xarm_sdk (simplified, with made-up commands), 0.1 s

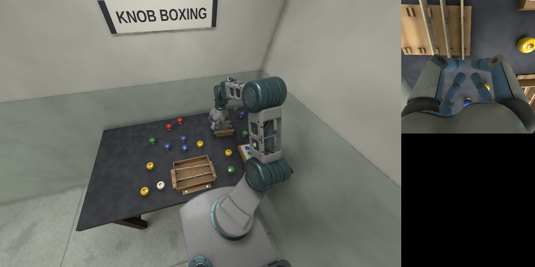R 541 -137 99, -1 1 -100, -62 79 1, 25, tips 0 -22 157, 22 0 157, 0 22 157, -22 0 157. Base. Camera 13 140 741, 61 -19 -77, -30 -95 0
arm.set_servo_cartesian([540.6, -137.5, 99.0, 179.4, 0.0, -141.9])
arm.set_gripper_position(132)
arm.move_thumb(0.0, -21.7, 157.1)
arm.move_index(21.8, 0.0, 157.5)
arm.move_middle(0.0, 22.1, 157.1)
arm.move_ring(-21.6, 0.0, 157.3)
base.move(0.0, 0.0, 0.0)

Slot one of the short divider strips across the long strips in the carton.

arm.set_servo_cartesian([580.7, -174.1, 97.9, 179.9, 0.4, -142.4])
arm.move_thumb(0.0, -22.3, 157.3)
arm.move_index(22.2, 0.0, 157.6)
arm.move_middle(0.0, 22.3, 157.1)
arm.move_ring(-21.7, 0.0, 157.2)
base.move(-0.1, 0.0, 0.0)
